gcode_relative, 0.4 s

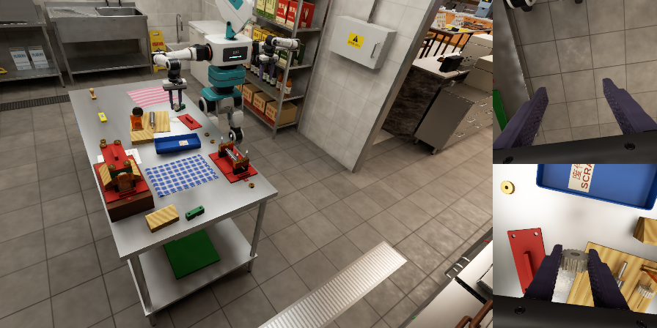R 405 -559 193, -1 0 -100, -13 -99 0, 37. L 372 125 266, 0 0 -100, -1 100 0, 80. Base. Camera 1843 -1065 1005, -62 47 -63, 54 84 10

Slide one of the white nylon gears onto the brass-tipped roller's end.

T1 G91 G1 X72.0 Y61.6 Z0.1 A0.1 B-0.1 C2.6 S27.0
